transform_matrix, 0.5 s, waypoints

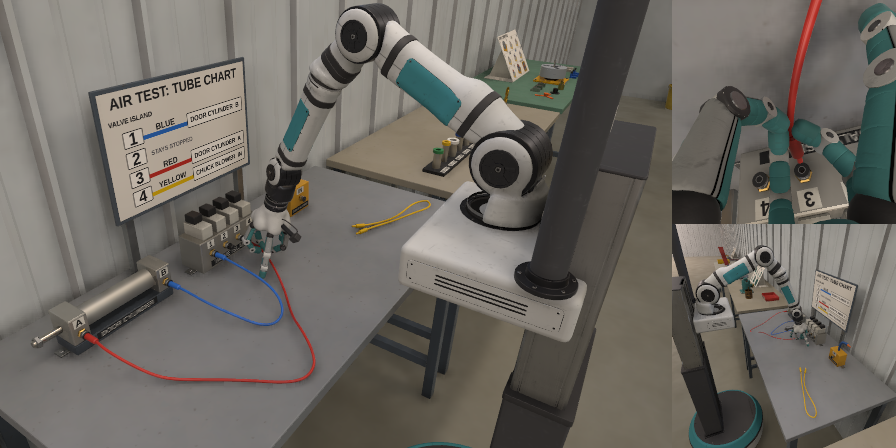R 652 -19 33, 26 7 -96, 90 35 27, 2, tips 0 -6 133, 88 -29 146, 10 10 134, -7 1 134, -89 -29 145. Base. Camera -104 882 771, 44 -75 -49, -85 -52 3
matrix: -0.353 0.899 0.260 0.652 0.935 0.348 0.067 -0.019 -0.030 0.267 -0.963 0.033; gripper: 0.002; thumb: 0.000 -0.006 0.133; index: 0.088 -0.029 0.146; middle: 0.010 0.010 0.134; ring: -0.007 0.001 0.134; little: -0.089 -0.029 0.145
base: 0.000 0.000 0.000

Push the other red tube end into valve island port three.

matrix: -0.353 0.897 0.267 0.660 0.935 0.349 0.064 -0.020 -0.036 0.272 -0.962 0.037; gripper: 0.000; thumb: 0.000 0.003 0.125; index: 0.089 -0.029 0.145; middle: 0.002 0.003 0.126; ring: 0.003 -0.005 0.127
